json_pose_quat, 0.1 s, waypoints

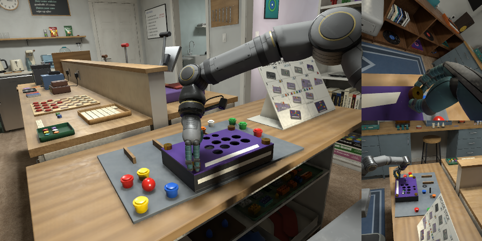R 420 226 81, 0 0 -100, -72 69 0, 20, tips 12 22 104, 20 56 106, 5 55 105. Base. Camera 1 498 358, 82 -47 -31, -51 -86 -6
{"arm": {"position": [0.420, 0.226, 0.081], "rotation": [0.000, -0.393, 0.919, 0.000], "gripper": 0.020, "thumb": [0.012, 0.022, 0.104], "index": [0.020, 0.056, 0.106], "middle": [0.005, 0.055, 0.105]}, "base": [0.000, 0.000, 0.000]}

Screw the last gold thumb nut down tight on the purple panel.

{"arm": {"position": [0.420, 0.225, 0.081], "rotation": [0.000, -0.258, 0.966, 0.000], "gripper": 0.004, "thumb": [0.014, 0.030, 0.102], "index": [0.019, 0.052, 0.104], "middle": [0.005, 0.050, 0.104]}}
